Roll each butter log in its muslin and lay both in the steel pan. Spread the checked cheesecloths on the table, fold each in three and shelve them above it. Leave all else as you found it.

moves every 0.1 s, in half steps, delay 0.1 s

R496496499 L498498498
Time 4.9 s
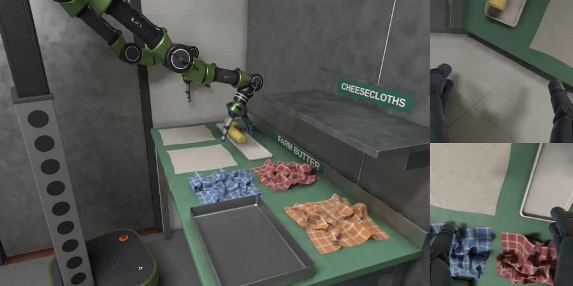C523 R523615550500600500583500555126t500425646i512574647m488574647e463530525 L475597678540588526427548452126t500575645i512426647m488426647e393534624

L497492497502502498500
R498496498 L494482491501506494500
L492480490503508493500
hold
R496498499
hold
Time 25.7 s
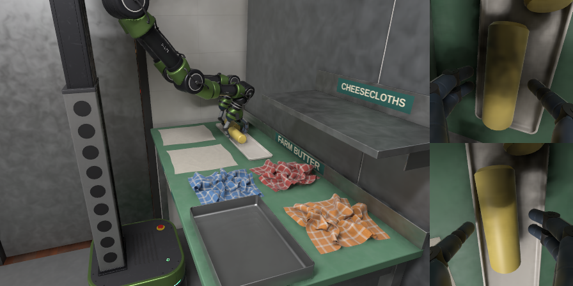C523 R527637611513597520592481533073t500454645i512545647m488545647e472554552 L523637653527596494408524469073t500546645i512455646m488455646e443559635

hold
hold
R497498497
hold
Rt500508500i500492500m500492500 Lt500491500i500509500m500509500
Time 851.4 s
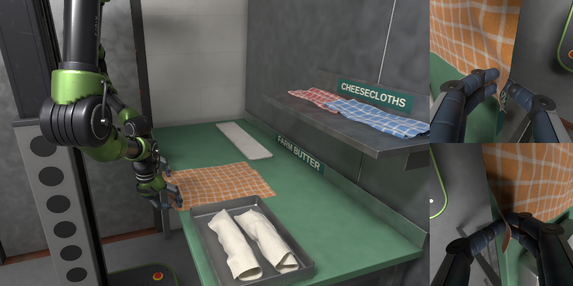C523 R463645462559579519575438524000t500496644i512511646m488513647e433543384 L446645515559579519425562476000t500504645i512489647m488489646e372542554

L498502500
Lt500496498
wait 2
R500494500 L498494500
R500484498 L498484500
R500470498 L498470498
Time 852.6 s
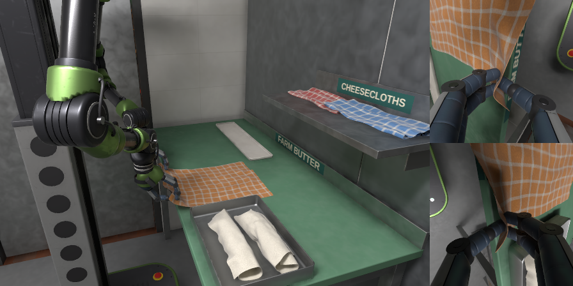C523 R462636461558579519575439524000t500497644i512510645m488509646e433541380 L445636514558579519425561476000t500503645i512490646m488491646e370539558

R494450493t500507496i500495498m500493497 L492450494500500502500t500491495i500508497m500507497
R494450493t500508496i500494498m500492497 L494450493498500502500t500490495m500508497
R494450493t500508496 L495450495i500509496
R495448495500500500500t500509495i500493497m500491496 L495450495t500489494m500509496
R493448495500500502500t500510495 L495448497500500502500t500488494i500510496
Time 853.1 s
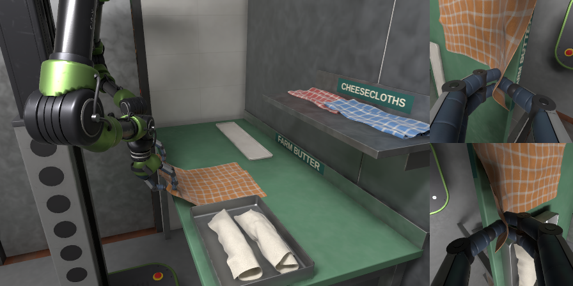C523 R461625459557580519576440525000t500498644i512510645m488508646e432538375 L443625513557580518424560475000t500503645i512491646m488491646e368537563

R493448497i500492497m500490496 L497448495t500487493m500510496
R495450495498500502500t500511494m500489496 L497450497i500511495m500511495
R495452495t500512493i500491496m500489495 L497452497500500502500t500486492i500512495
R495458497t500513493m500488495 L498458498t500485492m500512495
R496468499i500490496 L498466498t500484491i500513494
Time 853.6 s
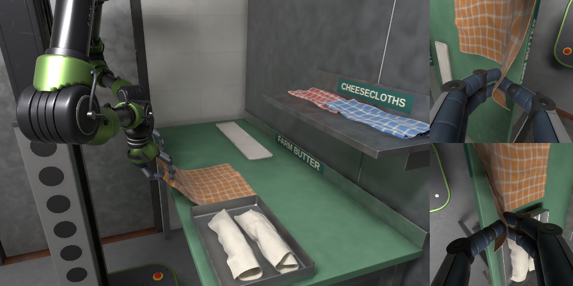C523 R460614458556581518577441525000t500498643i512509645m488508646e433536371 L443614512556581518423559475000t500502644i512491646m488491646e367535566

R498482498t500514492m500487494 L498480500m500513494
R500492500t500515492i500489496 Lt500483490i500514494m500514494
Rt500515491i500489495m500486494 L500498500t500482490
Rt500516491i500488495 Lt500482489i500515493m500514493
Rm500485493
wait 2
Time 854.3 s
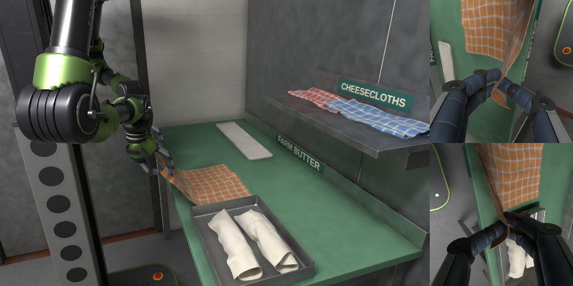C523 R459611458556581518577441525000t500499643i512508645m488508646e433535370 L442611512556581518423559476000t500502644i512492646m488492646e367534566

hold
hold
hold
hold
Ri500488494
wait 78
R504504501500500502500 L504504501498500502500
R511510502499500504500 L511512502
R521520503497500507500 L519520504497500507500
R528526504498500509500 L526526505498500509500
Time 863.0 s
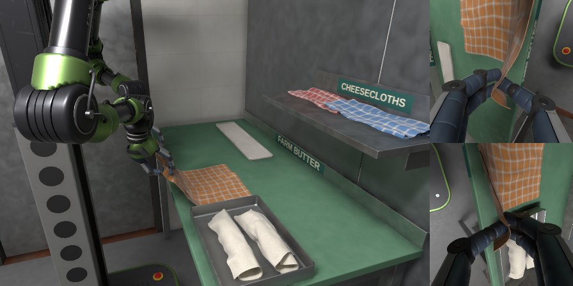C523 R460612459555581518577442525000t500499643i512508645m488508646e431535370 L443612512555581518423558475000t500502644i512492646m488492646e366534565

R532530507498500509500 L530530508496500509500
R532530507498500509500 L532532507496500509500
R532532507496500509500 L533532509496498509500
R534532507496500511500 L532530507496498511500
R537530508495500513500 L535528509497500513500
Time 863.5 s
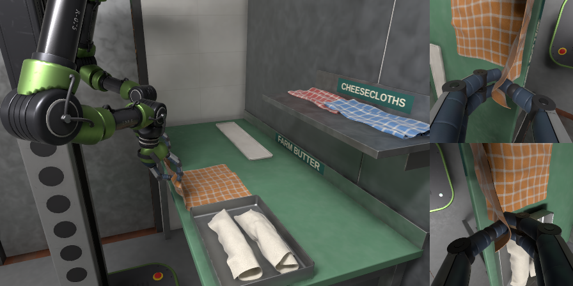C523 R466618460550585516581448526000t500499643i512508645m488508646e420539379 L449618514550585516419552474000t500502644i512492646m488492646e363539551

R537528508495500515500 L535528509497500515500
R537526510494500518500 L535528509496500517500
R539526510494500520500 L537526508494500520500
R541524509493500522500 L539524508493500522500
R541524509493500522500 L539524510493500524500
